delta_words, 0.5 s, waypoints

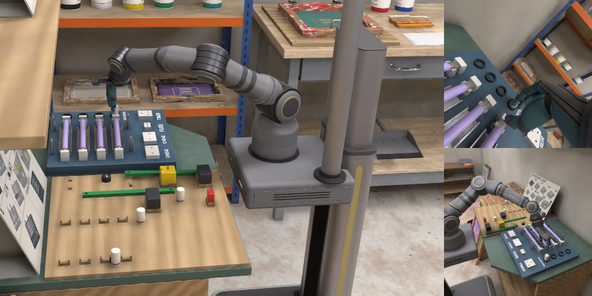R -294 879 1939, 0 100 0, -29 0 96, 23, tips 15 23 104, 18 55 104, 3 60 105. Base. Camera 969, 2 46 89, 100 -5 0

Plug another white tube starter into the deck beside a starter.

R right 37 near 207 ccw 33 open 8t498495501i500505501m501501500 B500500500
